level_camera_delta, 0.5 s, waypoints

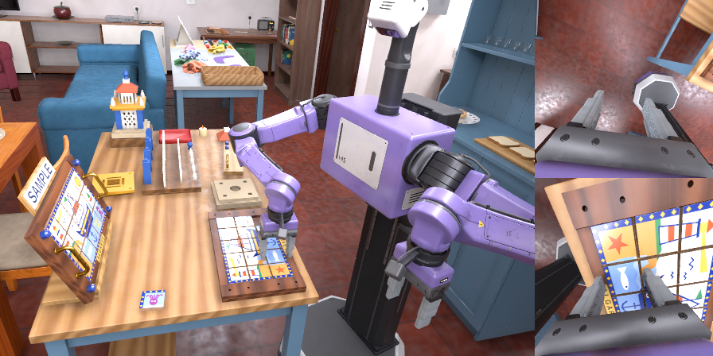R 70 699 849, 0 100 0, -98 0 -22, 67. L 304 541 520, 0 100 0, -44 0 90, 67. Base. Camera 733, 3 48 88, 100 -6 0

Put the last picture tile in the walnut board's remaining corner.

R500478501500500499500 L475508491500498500500 B500500500
